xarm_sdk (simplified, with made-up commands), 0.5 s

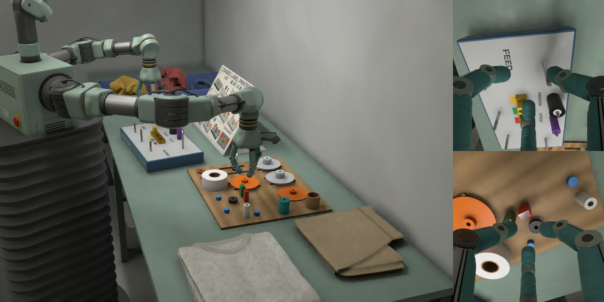R 461 -573 126, -1 0 -100, -99 -10 1, 31, tips 0 -24 147, 19 12 147, -21 12 147. L 574 143 164, 0 0 -100, 99 14 0, 48, tips 0 32 147, 28 -16 147, -28 -16 147. Base. Camera -625 -1699 866, 61 69 -40, 75 -66 0
right.set_servo_cartesian([461.3, -572.6, 125.6, 179.6, -0.1, -84.2])
right.set_gripper_position(183)
right.move_thumb(0.0, -23.5, 146.9)
right.move_index(19.2, 12.4, 146.7)
right.move_middle(-20.6, 11.5, 146.9)
left.set_servo_cartesian([574.3, 142.6, 164.4, -179.9, 0.1, 97.9])
left.set_gripper_position(287)
left.move_thumb(0.0, 32.0, 146.7)
left.move_index(27.8, -16.0, 146.7)
left.move_middle(-27.7, -15.7, 146.8)
base.move(0.0, 0.0, 0.0)

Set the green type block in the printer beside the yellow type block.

right.set_servo_cartesian([462.3, -571.0, 79.7, 179.9, -0.3, -86.7])
right.set_gripper_position(298)
right.move_thumb(0.0, -33.0, 146.1)
right.move_index(27.7, 16.6, 146.6)
right.move_middle(-28.1, 16.5, 146.7)
left.set_servo_cartesian([574.2, 142.6, 164.1, -179.8, 0.1, 97.8])
left.move_thumb(0.0, 31.8, 147.2)
left.move_index(27.8, -15.6, 146.9)
left.move_middle(-28.0, -15.8, 146.9)
base.move(-0.1, 0.0, 0.0)
